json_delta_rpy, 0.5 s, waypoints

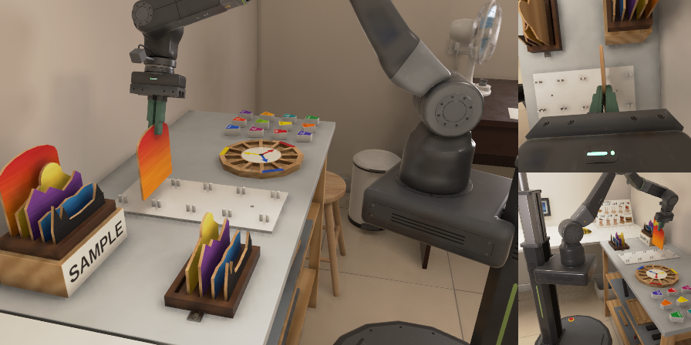R 571 350 985, -15 34 -93, 92 40 0, 4. Base. Camera -205 981 1344, 55 -71 -43, -79 -61 0

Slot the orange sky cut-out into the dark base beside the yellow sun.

{"arm": {"position": {"x": -187.1, "y": 77.9, "z": 3.0}, "rotation": {"roll": -0.2, "pitch": 0.4, "yaw": 0.1}, "grip": 0.00}}
